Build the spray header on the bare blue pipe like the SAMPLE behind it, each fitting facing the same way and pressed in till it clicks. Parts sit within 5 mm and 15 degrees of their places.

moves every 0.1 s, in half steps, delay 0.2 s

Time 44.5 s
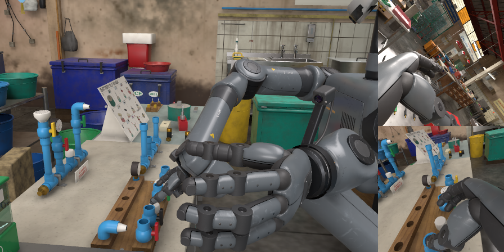C516 R484602437428567518520496598057t516510624i527583625m506584625r487541567e541534475 L503534325400493501501499600096t517513622i529394623m506393625r482393621e613601347

R498500499
hold
hold
R501500498
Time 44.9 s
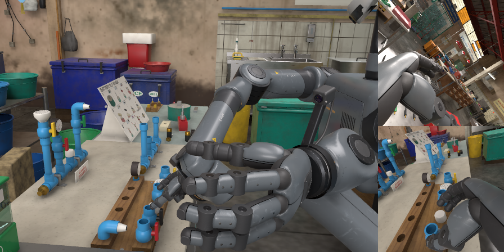C516 R484602435428567519521496598057t516510624i527583625m506584625r487541567e542535473 L503534326400493501501499600096t517513622i529394623m506393625r482393621e613601347

R500500500 B500500502
B500500512
B500500528
R503498497 B500500542
L504500495 B500500544
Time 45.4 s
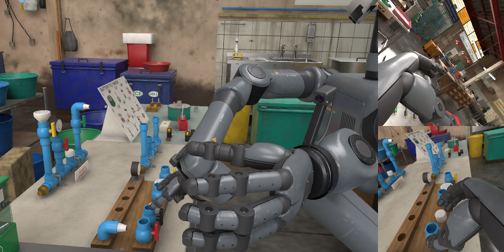C516 R484602433428567517519496598057t516510624i527583625m506584625r487541567e541535470 L505534324400493499499499600096t517513622i529394623m506393625r482393621e616601346

B500500531
hold
R496502507 L495498506
hold
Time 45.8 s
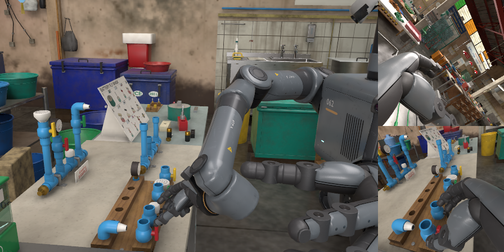C516 R488602416426567509508495600057t516510624i527583625m506584625r487541567e540535461 L521534309401493488488499599096t517513622i529394623m506393625r482393621e627601346

hold
hold
hold
hold
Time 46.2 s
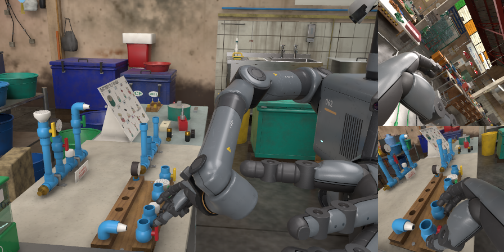C516 R487602418426567510509496600057t516510624i527583625m506584625r487541567e539535462 L519534311401493489489499599096t517513622i529394623m506393625r482393621e625601346

hold
hold
hold
R487514502500498500500t500504500i500495500m500495500
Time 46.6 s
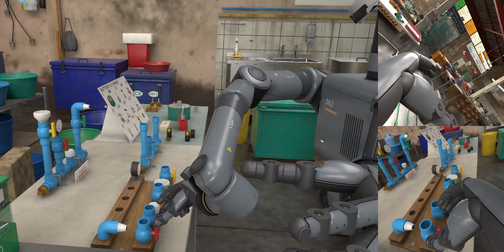C516 R487602418426567509509496600057t516510624i527583625m506584625r487541567e539535462 L519534311401493489489499599096t517513622i529394623m506393625r482393621e625601346

R472530505e499528502
R465536506502498501500t500504500i500495500m500495500e496542502
R465534506502498501500t500504500i500495500m500495500e497542503 Le501500498
R469528505t500504500i500495500m500495500e500536503
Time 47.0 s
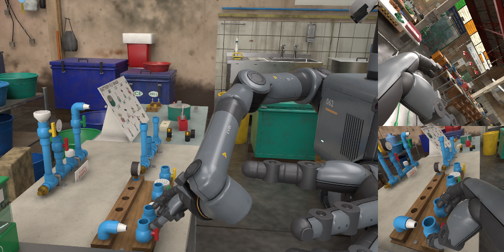C516 R482607419426567509508495600049t517513624i526579625m506579625r487541567e539540462 L519534311401493488488499599096t517513622i529394623m506393625r482393621e626600346

R476522503t500504500i500495500m500495500e502534501
R487514502t500504500i500495500m500495500
Rt500504500i500495500m500495500
Rt500505500i500495500m500495500
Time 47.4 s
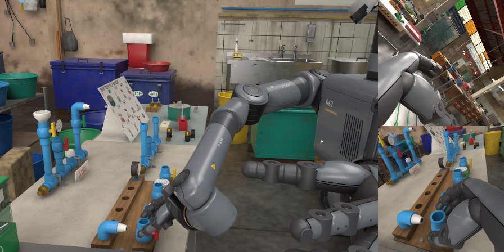C516 R477612419426567509507495600039t517518624i526573625m506573625r487541567e539547462 L519534311401493488488499599096t517513622i529394623m506393625r482393621e626600345

Rt500505500i500495500m500500499
Rt500506500i500495500m500501500
Rt500506500i500495500
Rt500506500i500501500
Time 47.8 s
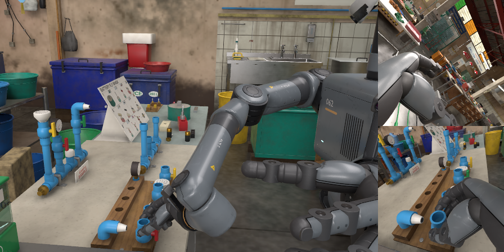C516 R477612419426566509507495600030t517523624i525567625m506571624r487541567e539547462 L519534311401493488488499599096t517513622i529394623m506393625r482393621e626600345

Rt500502500i500498500m500499500
R500496500t501511497i499493498m500494498r500500499
R498476499t502521493i499486496m500489496r500500497
R498454499t503528489i499483494m500487495
